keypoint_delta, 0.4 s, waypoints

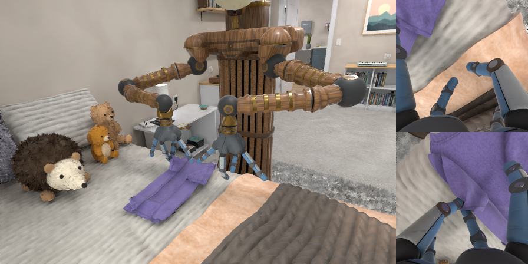R -173 548 1038, 1 100 1, -42 1 -91, 0, tips 0 -11 183, 116 0 177, -1 8 182, -116 0 177. L 96 524 832, 0 100 0, 53 0 85, 34, tips 0 27 179, 146 0 158, 0 -27 179, -144 0 159. Base. Camera 618, -3 37 93, 100 7 0

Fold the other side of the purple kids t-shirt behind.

R533487491497500498501499497t500521488i500500500m500477486r500500500 L500500500498500496503500504t500500500i500500500m500500500r498500498 B500500500
